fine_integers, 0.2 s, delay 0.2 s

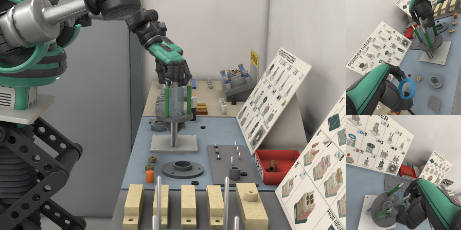R 456 13 182, 3 0 -100, 86 -50 3, 12, tips 18 28 106, 18 66 107, 7 44 70, -10 41 61, -22 40 56. L 437 257 173, 1 2 -100, -80 60 0, 52, tips 15 -10 124, 23 -77 125, 6 -77 125, -10 -43 56, -22 -42 51. Base. Camera 455 -1383 475, 0 97 -26, 100 0 1
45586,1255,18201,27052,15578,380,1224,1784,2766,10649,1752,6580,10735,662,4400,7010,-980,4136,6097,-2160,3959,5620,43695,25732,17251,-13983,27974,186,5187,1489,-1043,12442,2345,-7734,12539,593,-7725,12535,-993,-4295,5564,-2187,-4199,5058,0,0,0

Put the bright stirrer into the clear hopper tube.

45672,1254,22709,27053,15576,385,1205,1779,2784,10647,1752,6645,10778,661,4384,7386,-981,4020,6499,-2145,3925,5911,43790,24662,18579,-13983,27974,188,3722,1594,-2045,12430,2278,-7254,12477,600,-7257,12361,-1005,-4320,5553,-2114,-4114,5125,19,4,1
